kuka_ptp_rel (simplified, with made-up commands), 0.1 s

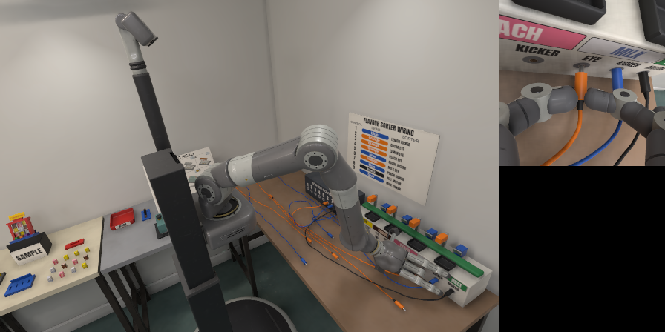R joints 54 61 16 110 13 -46 47, 589 -428 43, 63 -46 -63, -16 -87 47, 5, tips 0 -16 158, 30 98 176, 0 12 160, -30 94 177. Torso joints 844. Base. Camera -148 -779 882, 36 82 -45, 88 -46 -14

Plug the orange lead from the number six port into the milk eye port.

PTP_REL {A1 3.05, A2 1.60, A3 1.50, A4 0.05, A5 -5.01, A6 -2.73, A7 1.87}
GRIP(0.3)
